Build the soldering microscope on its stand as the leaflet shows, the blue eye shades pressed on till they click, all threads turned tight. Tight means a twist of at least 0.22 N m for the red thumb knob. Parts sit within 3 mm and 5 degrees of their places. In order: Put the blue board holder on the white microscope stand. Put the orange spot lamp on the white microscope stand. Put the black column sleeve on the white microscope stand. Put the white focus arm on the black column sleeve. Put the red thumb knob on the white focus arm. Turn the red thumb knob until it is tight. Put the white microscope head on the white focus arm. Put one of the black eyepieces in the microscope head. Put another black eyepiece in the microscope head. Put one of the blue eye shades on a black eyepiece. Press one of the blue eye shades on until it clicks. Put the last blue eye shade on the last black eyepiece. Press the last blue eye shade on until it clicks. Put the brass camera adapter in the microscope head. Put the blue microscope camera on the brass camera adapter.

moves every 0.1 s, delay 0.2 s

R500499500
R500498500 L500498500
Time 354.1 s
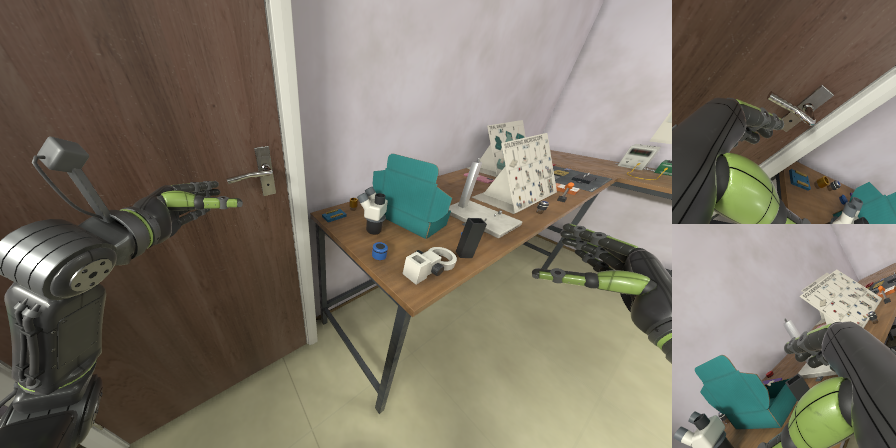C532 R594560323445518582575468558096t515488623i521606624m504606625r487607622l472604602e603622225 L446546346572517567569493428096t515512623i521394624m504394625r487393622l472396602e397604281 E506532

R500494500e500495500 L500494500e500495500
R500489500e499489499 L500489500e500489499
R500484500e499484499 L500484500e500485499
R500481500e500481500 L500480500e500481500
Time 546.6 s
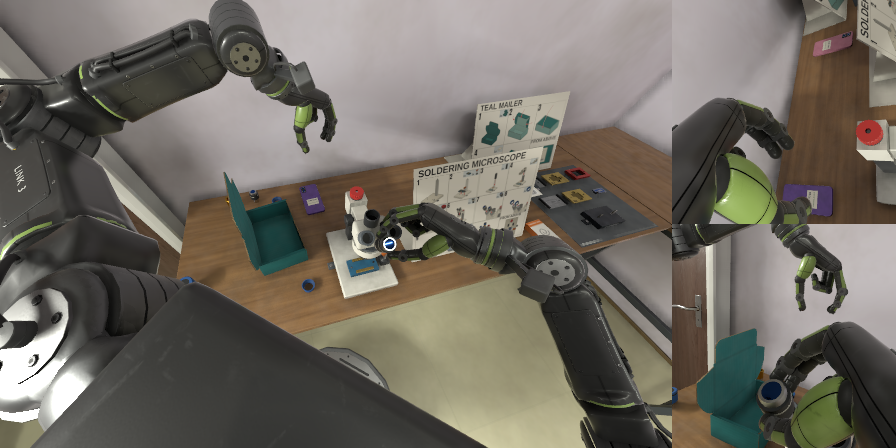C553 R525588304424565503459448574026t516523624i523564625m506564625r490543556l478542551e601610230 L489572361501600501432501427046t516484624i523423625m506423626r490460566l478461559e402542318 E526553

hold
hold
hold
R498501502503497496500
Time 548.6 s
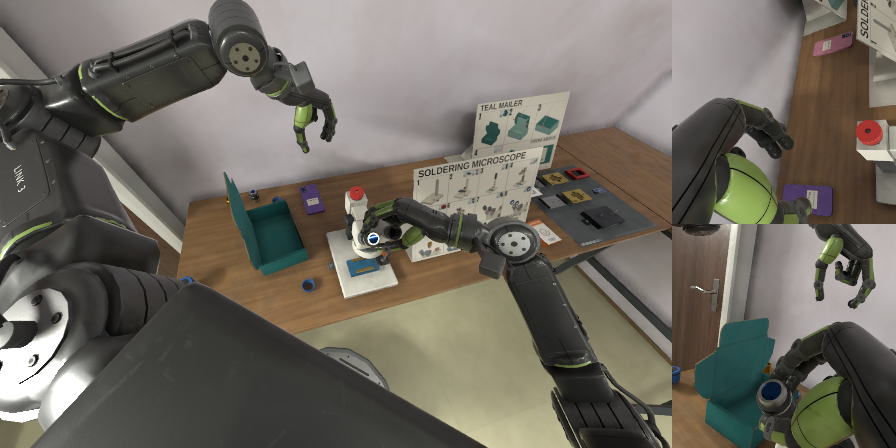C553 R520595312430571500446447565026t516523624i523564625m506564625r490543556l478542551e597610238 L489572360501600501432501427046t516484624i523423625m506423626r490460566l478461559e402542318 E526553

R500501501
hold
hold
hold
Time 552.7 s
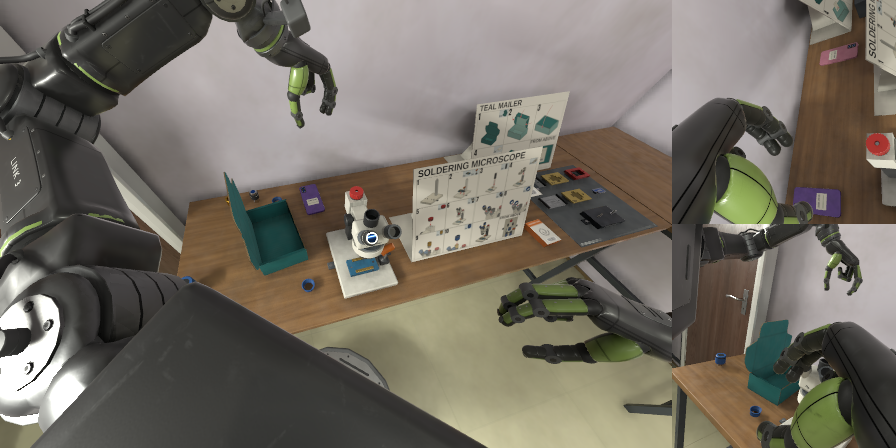C553 R564583265429571496443446562046t515516624i524577626m507577625r490540566l479539559e613594186 L489557361502600500432501427053t515487624i524419625m506419626r490460566l478461559e404537321 E526553

hold
R499500499 L499498499
hold
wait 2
L499499499
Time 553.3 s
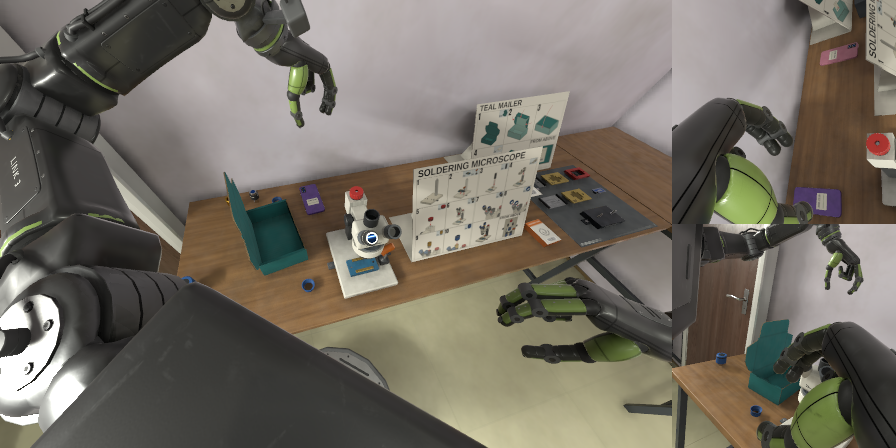C553 R564583265429571496443446562046t515516624i524577626m507577625r490540566l479539559e613594186 L489557361502600501432501427053t515487624i524419625m506419626r490460566l478461559e404537321 E526553

L499499500
L499500502498500499500
L498501504497500498500
L497502506496499498500e502508503
L495503509495499498500e502512504
L494505511494500497500e502514504
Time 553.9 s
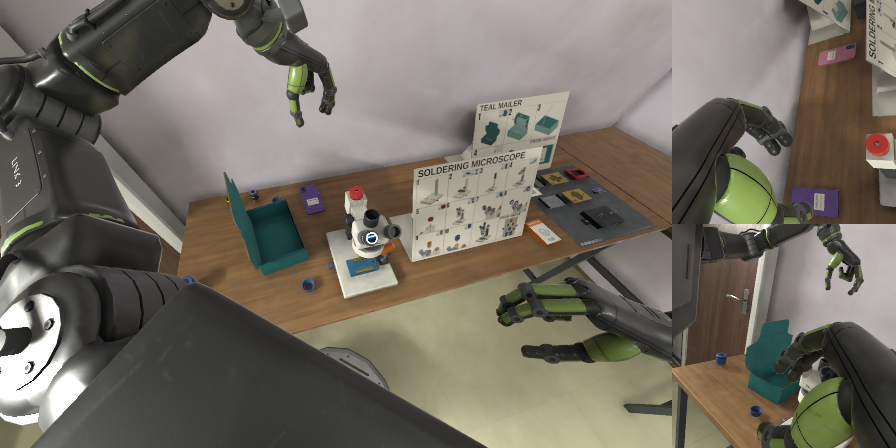C553 R564583265429571496443446562046t515516624i524577626m507577625r490540566l479539559e613594186 L488557362503600498432501427053t515487624i524419625m506419626r490460566l478461559e404538321 E526553

L493506512493499496500e504515505
R499499498 L491509513491499496500e503516504
L488511514491499495500e503518504
L486514515490498494500e501521503
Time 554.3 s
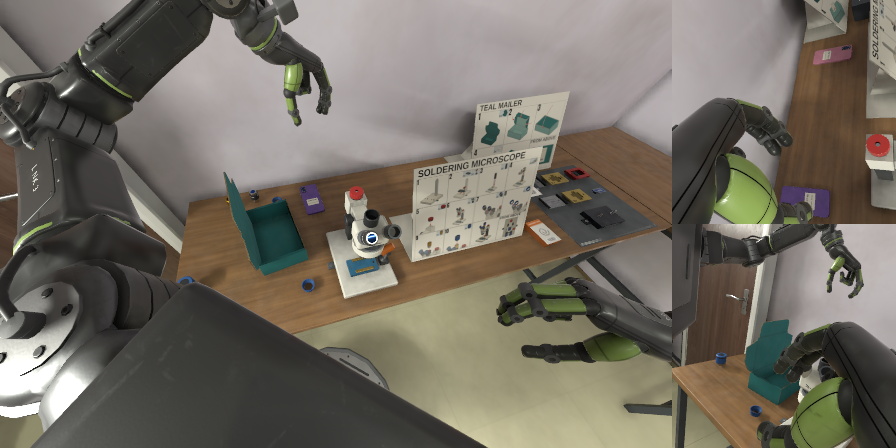C553 R564583265429571496443446562046t515516624i524577626m507577625r490540566l479539559e613594186 L486560367508599489433497426053t515487624i524419625m506419626r490460566l478461559e406544322 E526553

L483517515490498494500e502522500
Re501497499 L480519514489498494500e500523500
L477521513489497493500e500524498
L475523512489496492500e498523496
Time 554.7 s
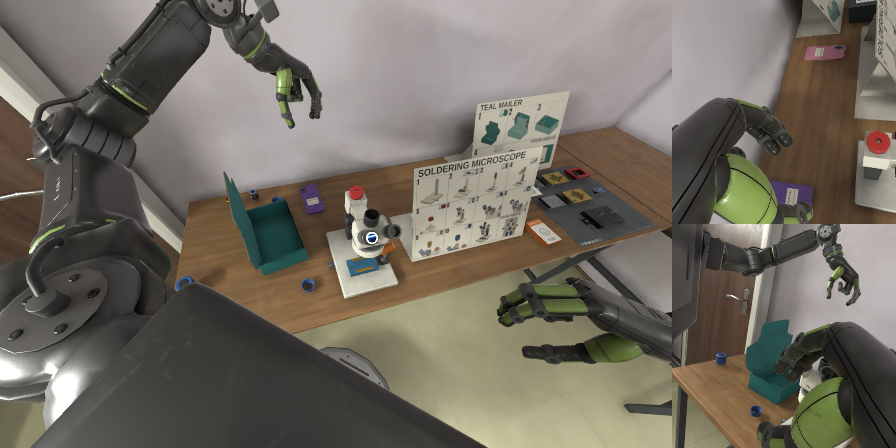C553 R564583265429571496443446562046t515516624i524577626m507577625r490540566l479539559e614594186 L481565373515596476434492425053t515487624i524419625m506419626r490460566l478461559e406553323 E526553

L474525510489496493500e498522495
L473525508490496493500e498520495
L472525505490496493500e497519493
L472524504491496493500e497518492
